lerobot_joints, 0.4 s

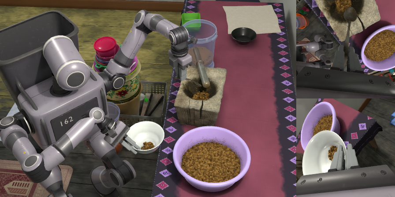R joints 99 6 -77 106 -123 82 101, 436 100 168, 63 40 -66, 15 -90 -40, 11. L joints 4 137 15 89 -44 104 98, 330 424 301, 1 5 -100, 100 -2 1, 13. Torso joints 118. Camera 1407 -470 1492, -61 40 -68, 59 80 -5
{"right_j1.pos": 99.1, "right_j2.pos": 6.2, "right_j3.pos": -77.2, "right_j4.pos": 106.0, "right_j5.pos": -122.6, "right_j6.pos": 82.4, "right_j7.pos": 100.9, "right_grip.pos": 11, "left_j1.pos": 4.0, "left_j2.pos": 137.4, "left_j3.pos": 14.7, "left_j4.pos": 88.7, "left_j5.pos": -44.2, "left_j6.pos": 104.4, "left_j7.pos": 98.2, "left_grip.pos": 14, "t1.pos": 117.7}

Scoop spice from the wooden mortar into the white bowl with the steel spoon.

{"right_j1.pos": 99.0, "right_j2.pos": 6.3, "right_j3.pos": -77.1, "right_j4.pos": 106.2, "right_j5.pos": -122.7, "right_j6.pos": 82.2, "right_j7.pos": 101.1, "right_grip.pos": 0, "left_j1.pos": 10.8, "left_j2.pos": 135.9, "left_j3.pos": 24.6, "left_j4.pos": 104.6, "left_j5.pos": -42.6, "left_j6.pos": 103.0, "left_j7.pos": 84.7, "left_grip.pos": 0, "t1.pos": 117.9}
